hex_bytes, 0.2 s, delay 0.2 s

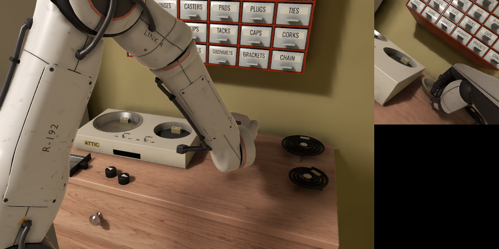R 117 477 824, 10 85 52, 17 -53 83, 8, tips 21 53 177, 33 82 178, 9 82 178, -14 57 94, -30 56 84. Base. Camera 505, 0 43 90, 100 0 0

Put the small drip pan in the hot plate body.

7FF802806800800800FFF81D9027A27EC7767D37F679A7BC8008007D68097FD7D3800800800
